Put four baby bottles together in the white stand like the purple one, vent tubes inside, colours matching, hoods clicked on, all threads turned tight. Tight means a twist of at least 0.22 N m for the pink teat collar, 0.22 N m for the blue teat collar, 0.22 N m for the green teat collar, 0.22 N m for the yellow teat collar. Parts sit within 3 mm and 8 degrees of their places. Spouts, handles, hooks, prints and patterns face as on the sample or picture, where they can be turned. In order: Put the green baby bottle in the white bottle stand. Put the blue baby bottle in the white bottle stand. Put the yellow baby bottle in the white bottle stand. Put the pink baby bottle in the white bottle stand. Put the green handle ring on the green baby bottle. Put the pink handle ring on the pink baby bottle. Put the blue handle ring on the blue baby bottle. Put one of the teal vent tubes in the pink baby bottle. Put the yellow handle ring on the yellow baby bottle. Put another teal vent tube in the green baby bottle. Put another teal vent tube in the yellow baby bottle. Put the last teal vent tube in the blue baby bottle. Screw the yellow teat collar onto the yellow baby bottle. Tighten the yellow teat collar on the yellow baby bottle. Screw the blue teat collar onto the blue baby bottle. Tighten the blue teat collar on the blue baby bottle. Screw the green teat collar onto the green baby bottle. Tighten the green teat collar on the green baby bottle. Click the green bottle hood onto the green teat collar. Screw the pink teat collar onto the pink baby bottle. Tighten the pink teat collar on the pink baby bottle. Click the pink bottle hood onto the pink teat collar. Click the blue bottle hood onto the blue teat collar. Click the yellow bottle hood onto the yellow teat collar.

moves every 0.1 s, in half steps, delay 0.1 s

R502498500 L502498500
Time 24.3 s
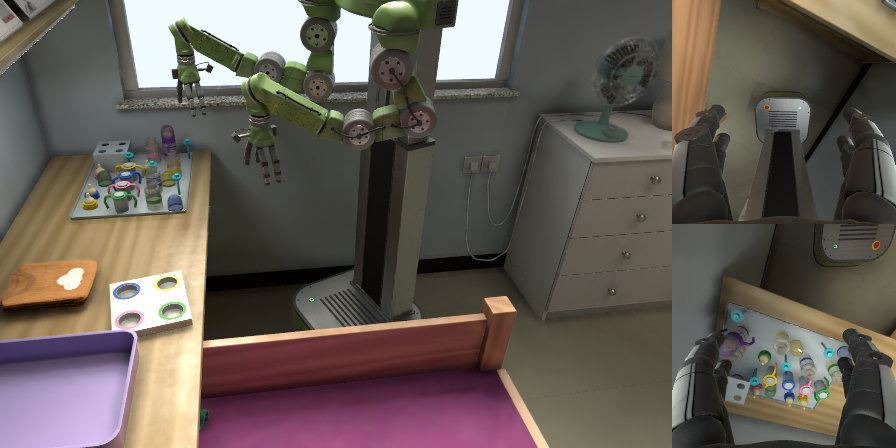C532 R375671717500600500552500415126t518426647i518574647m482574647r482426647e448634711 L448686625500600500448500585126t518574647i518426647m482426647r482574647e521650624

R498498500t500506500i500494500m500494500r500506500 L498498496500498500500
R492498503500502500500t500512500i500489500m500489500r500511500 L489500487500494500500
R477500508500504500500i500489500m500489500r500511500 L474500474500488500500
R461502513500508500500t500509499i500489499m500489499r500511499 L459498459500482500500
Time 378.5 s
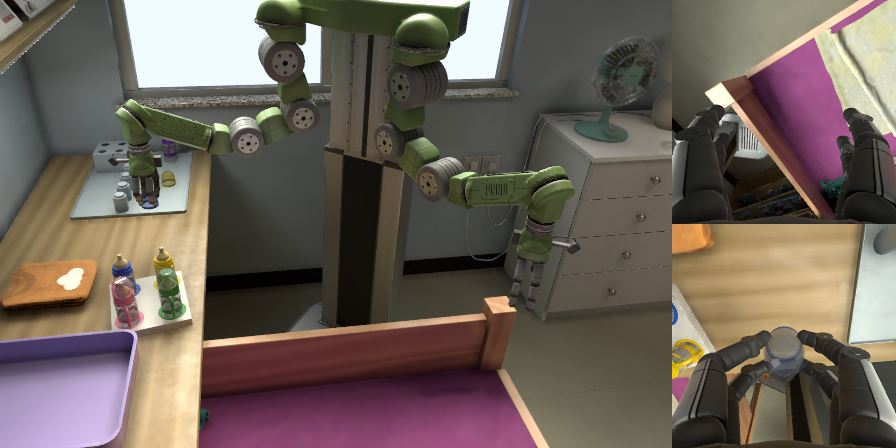C532 R368699599500600501489499599027t519479645i518522646m482522645r482478645e438656619 L614690500500600500465500406126t518574647i518426647m482426647r482574647e571654557

R498468394
R500468394
R500468394
R500466392
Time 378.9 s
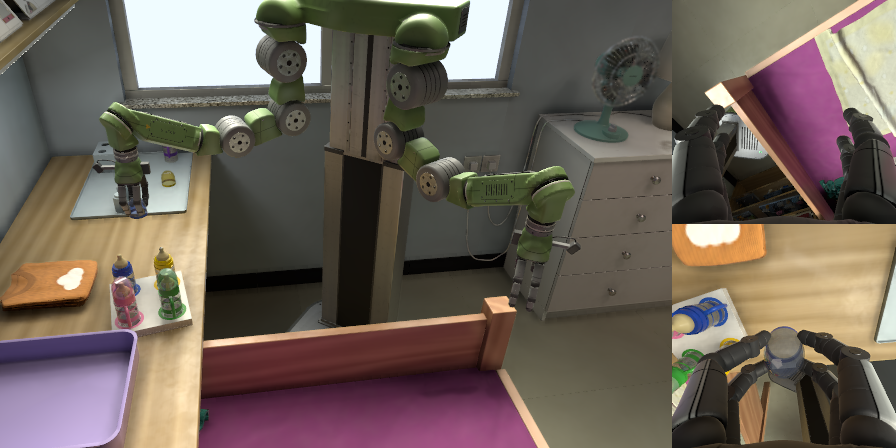C532 R367691573500600501489499599027t519479645i518522646m482522645r482478645e432652609 L614690500500600500465500406126t518574647i518426647m482426647r482574647e571654557

R500468392
R498472392
R498482396
R499518414t499513495i501478492m501479493r501521493
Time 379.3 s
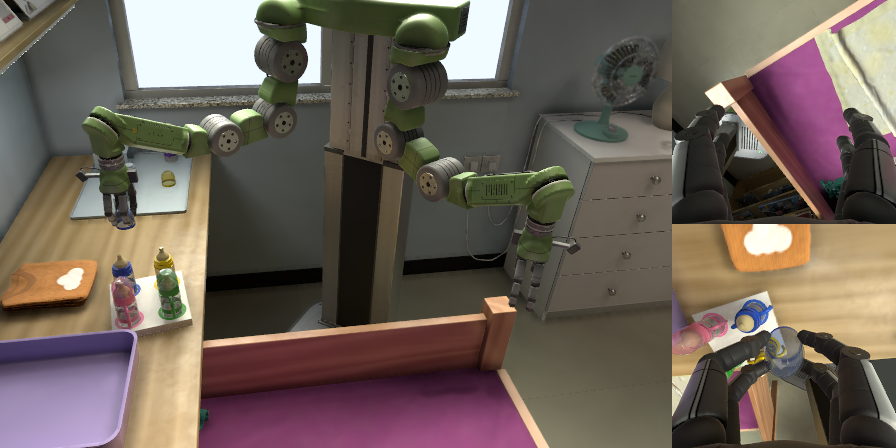C532 R368686552500600501489499599027t519479645i518522646m482522645r482478645e425645595 L615690500500600500465500406126t518574647i518426647m482426647r482574647e571654557

R499554436i501478492m501479493r501521493
R501572466i501478492m501479493r501521493
R499570490i501478492m501479492r501521492
R500552504i501478492m501479492r501521492
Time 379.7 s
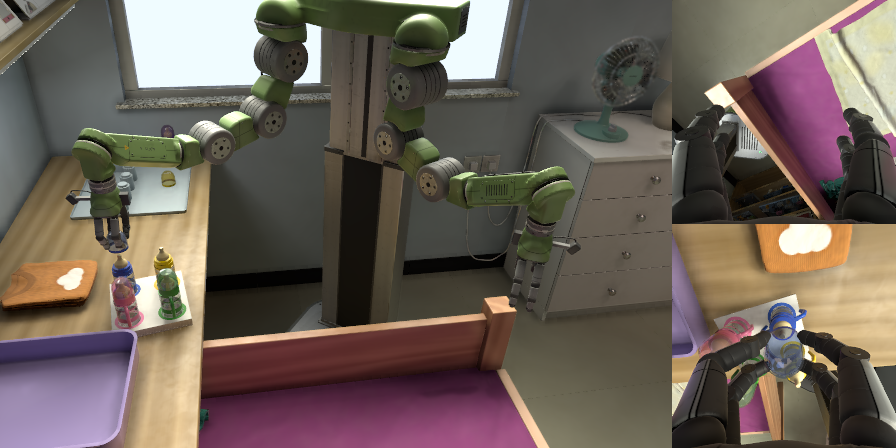C532 R368691535500600501489499599027t519479645i518522646m482522646r482478645e422647586 L615690500500600500465500406126t518574647i518426647m482426647r482574647e571654557

R500532506i501478492m501479492r501521492
R500516504i501478492m501479492r501521492
Rt499512496i501482494m501482494r501518494
Rt499509498i501485496m501486496r501514496
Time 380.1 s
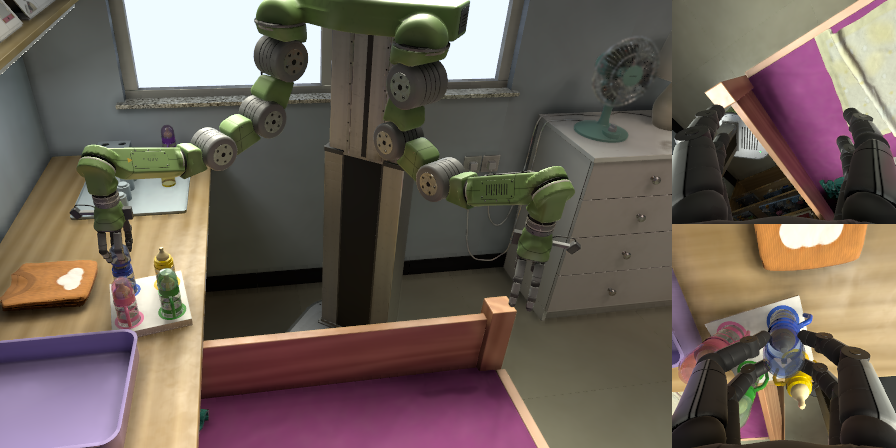C532 R368702534500600500489500599028t519478645i518523646m482522646r482477645e423651587 L615690500500600500466500406126t518574647i518426647m482426647r482574647e571654558

Rt499509497i501485495m501486495r501514495
R502500504498500502500t499510497i501485495m501485495r501515495
R506502506491500509500i502485495m502485495r502515495
R509506511483500517500i502485495m502485495r502515495
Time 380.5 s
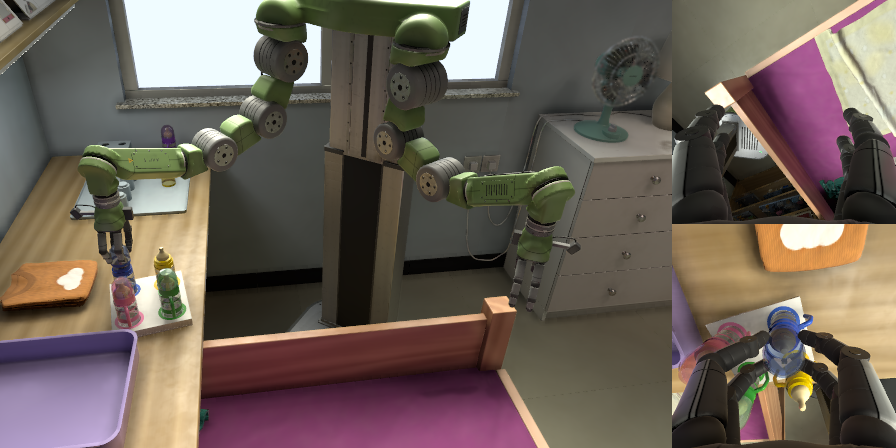C532 R367702534499600500489500599030t519477646i518523646m482523646r482476646e423652587 L615690500500600500465500406126t518574647i518426647m482426647r482574647e571654557

R511508513478498522500i502485495m502485495r502515495
R509510511478500524500i502485495m502485495r502515495
R506508506485500515500i502485495m502485495r502515495
R502506502i502485495m502485495r502515495
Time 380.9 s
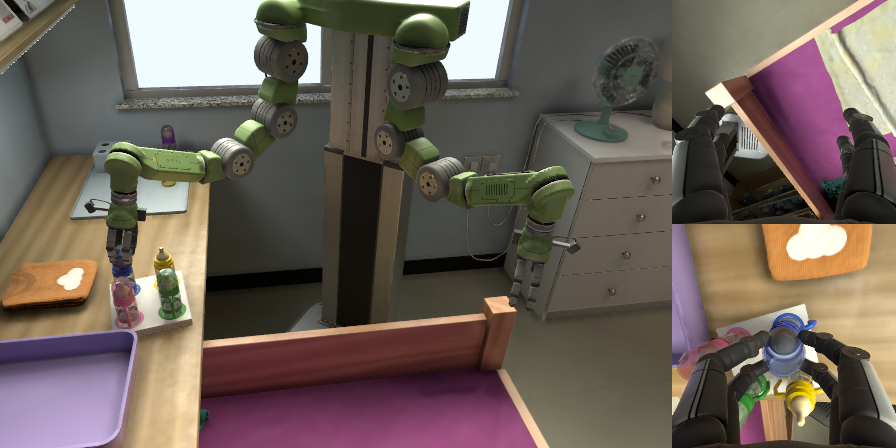C532 R369704536483597484488514598030t519477646i518523646m482523646r482476646e432663596 L615690500500600500466500406126t518574647i518426647m482426647r482574647e571654557

R494502498500500500500i502485495m502485495r502515495
R490502493504500496500i502485495m502485495r502515495
R490502493513500487500i502485495m502485495r502515495
R492502495520500477500i502485495m502485495r502515495
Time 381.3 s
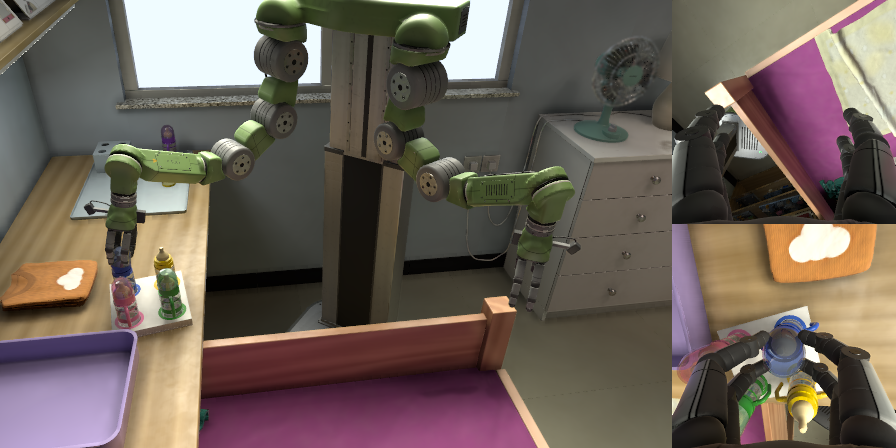C532 R368704535484597484488514598030t519477646i518523646m482523646r482476646e432663596 L615690500500600500465500406126t518574647i518426647m482426647r482574647e571654557

R496506498520500477500t499511496i502484495m502484495r502516495
R498510500517500481500i502484495m502484495r502516495
R500508502511500489500i502485495m502485495r502515495
Ri502485495m502485495r502515495
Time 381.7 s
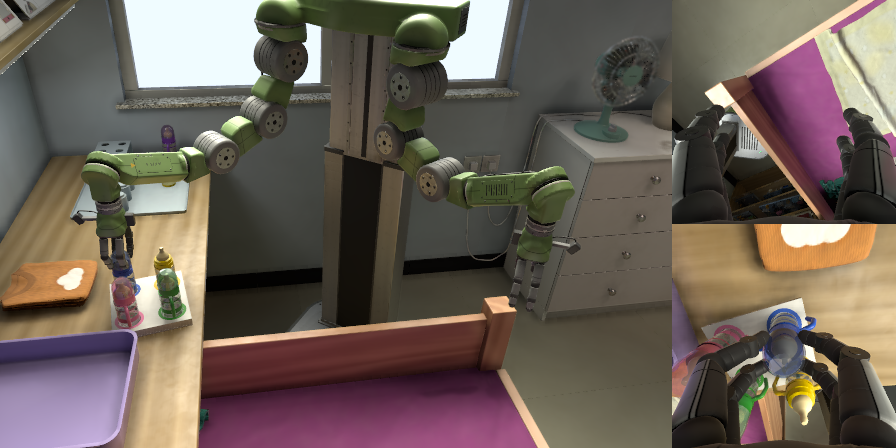C532 R367706534498600498489501599030t519478646i518523646m482523646r482476646e424654588 L614690500500600500465500406126t518574647i518426647m482426647r482574647e571654557

Ri502484495m502484495r502516495
Rt499513496i502481494m502481494r502519494
R502504502t499518493i502475490m502475490r502525490
R504514504t499524489i501466483m501466483r501534483
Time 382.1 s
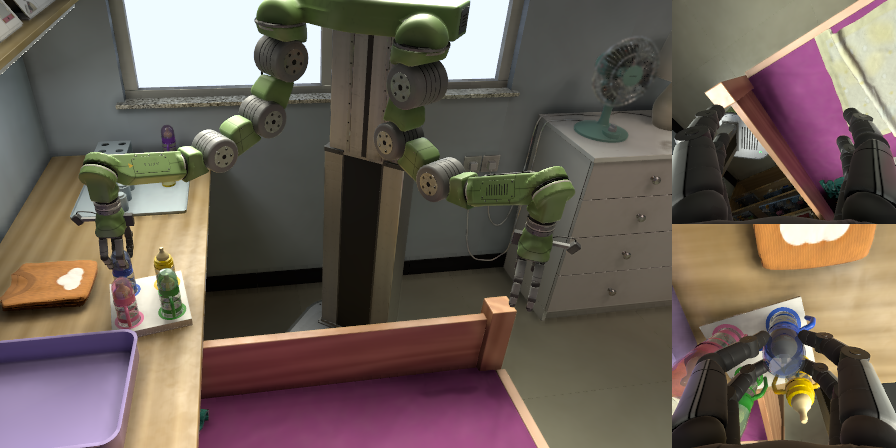C532 R367706534500600500489500599029t519478646i518523646m482523646r482477646e423653587 L615690500500600500466500406126t518574647i518426647m482426647r482574647e571654557

R504526504t499525489i501465483m501465483r501535483
R506538506i501465483m501465483r501535483
R507548509t500524489i500465483m500465483
R507548509
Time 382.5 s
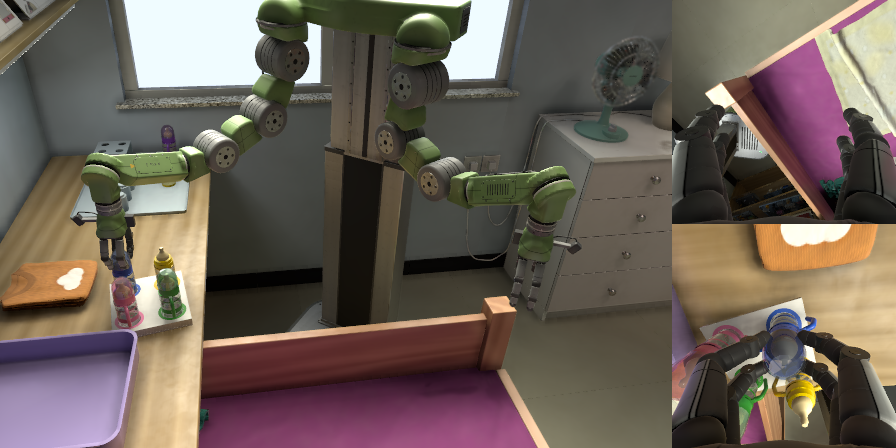C532 R367707534498600499489501599028t519479645i518522645m482522645r482478645e423654587 L615690500500600500465499406126t518574647i518426647m482426647r482574647e571654557

R507544509
R506528506
R504512504
R502500502
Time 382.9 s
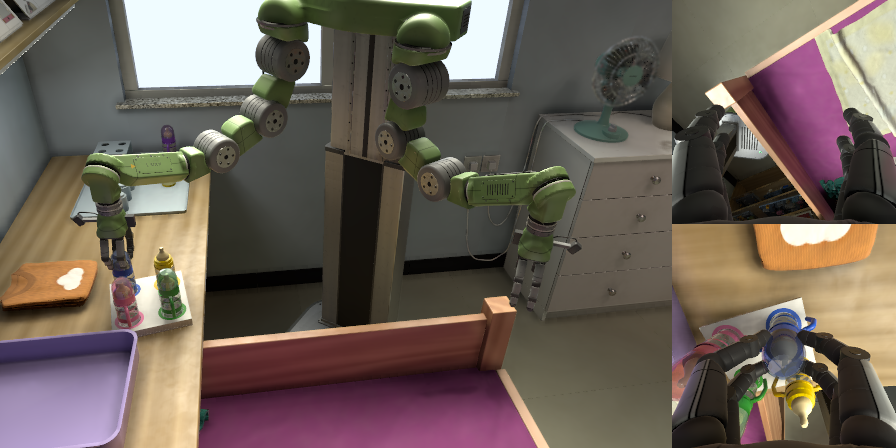C532 R368707534499600499488501599027t520479645i518522645m482522645r482478645e423654587 L615690500500600500465500406126t518574647i518426647m482426647r482574647e571654557

R502490502
R502484502
R502482502
R502488504
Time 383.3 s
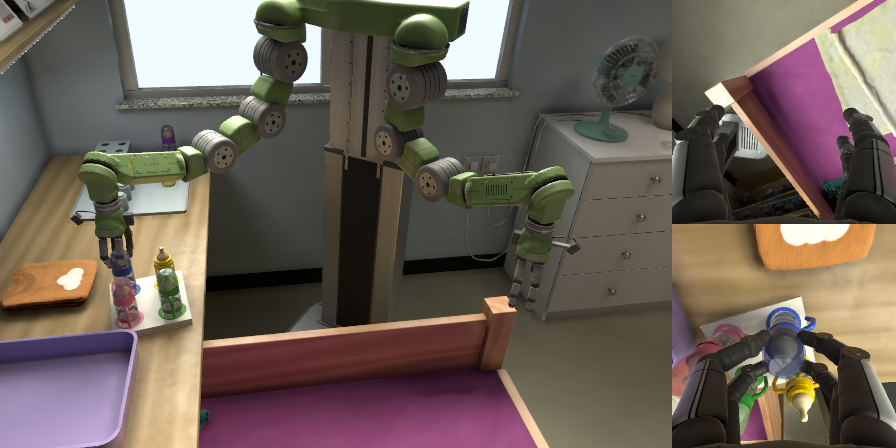C532 R368705534500600500489500599027t520479645i518522645m482522645r482478645e423653587 L614690500500600500466500406126t518574647i518426647m482426647r482574647e571654557

hold
hold
hold
R500498502500518500500t498519493i500471488m500471488r500528489
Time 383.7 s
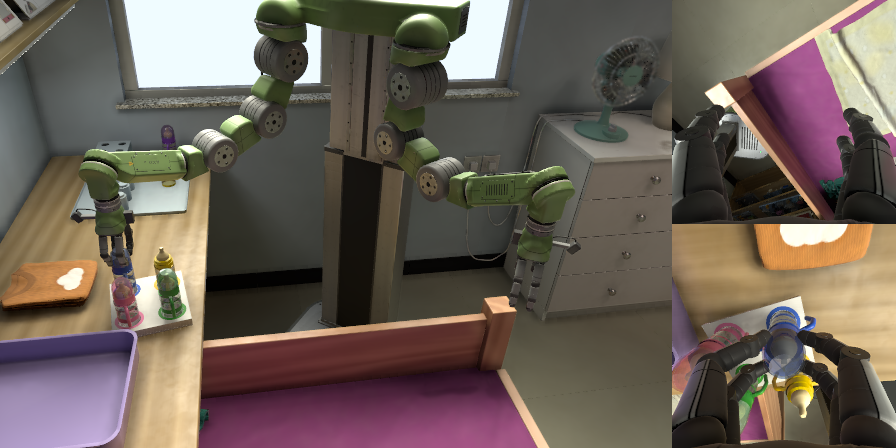C532 R368704534500600500489500599027t520479645i518522645m482522645r482478645e423653587 L615690500500600500466500406126t518574647i518426647m482426647r482574647e571654557

R500500502500534500500t498515495i500476491m500476491r500523492
R500506500500526500500t499513496i500479493m500480493r500520493
R500514500t499511496i500482494m500482494r500518494
R500512500t499510497i500484495m500484495r500516495
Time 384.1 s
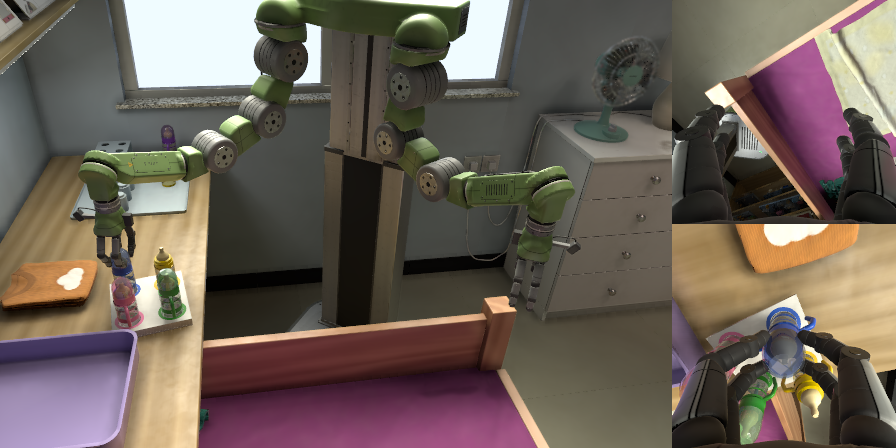C532 R367706534500600500505500600029t519478646i518523646m482523645r482477646e423653587 L615690500500600500465500406126t518574647i518426647m482426647r482574647e571654557

R500508502t499508498i500488497m500488497r500512497
R500504502t499506498i500491497m500490497r500509497
Rm500491498r500509498
Ri500490497m500490497r500510497
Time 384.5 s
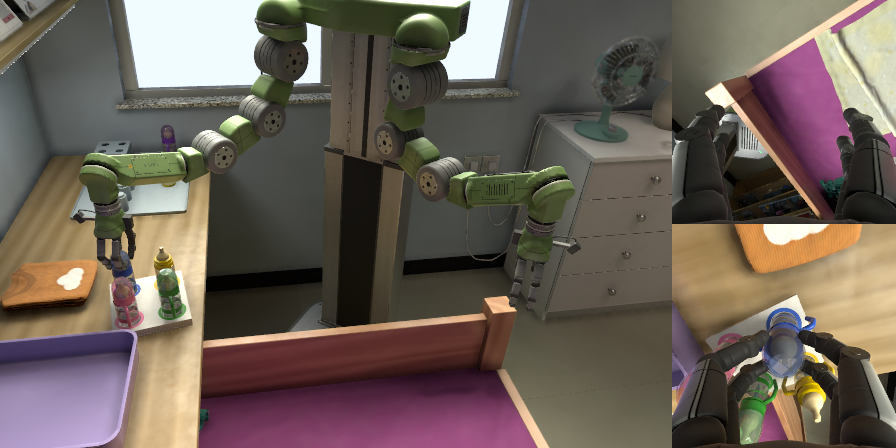C532 R367707534500600500505500600030t519477646i518523646m482523646r482476646e423654587 L615690500500600500465500406126t518574647i518426647m482426647r482574647e571654557

Rt499508498i500488497m500488497r500512497
Rt500506498i500491497m500491497r500509497
Rt500502499i500497499m500497499r500503499
R500506502t500499500i500501500m500501500r500499500
Rt500498500i500501500m500501500r500499500
R500502502t500498500i500502500m500502500r500498500
R500496504t500497500i500502500m500502500r500497500
R500484502t500493500i500506500m500506500r500493500
R500464502t499488501i500513501m500513501r500488501
